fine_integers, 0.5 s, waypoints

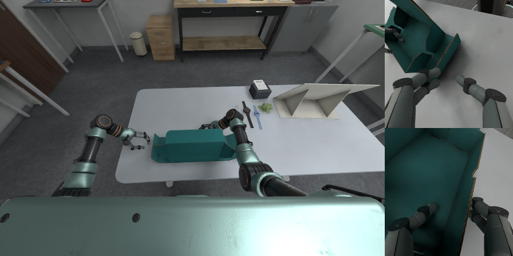R 517 -70 27, -6 65 -75, 87 40 28, 44, tips 0 -30 145, 12 31 147, -12 31 147. L 432 267 81, -6 -60 -80, -53 70 -48, 28, tips 0 22 143, 12 -23 145, -12 -23 145. Base. Head 0 57. Camera 118 -1 741, 54 0 -84, 0 -100 0
51670,-6997,2702,-12974,-22712,-7991,4361,0,-3004,14475,1151,3081,14653,-1151,3052,14673,43218,26689,8121,7342,-26834,8652,2808,0,2201,14314,1151,-2312,14514,-1152,-2324,14510,0,0,0,-13,10005

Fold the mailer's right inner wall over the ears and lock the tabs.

51215,-6639,1307,-12975,-22731,-8147,5515,0,-4314,14771,1151,2691,14561,-1151,3125,14631,44666,25543,9742,3634,-29539,6368,3355,0,2601,14514,1152,-2512,14614,-1152,-2524,14610,-2,-7,-2,-17,10005
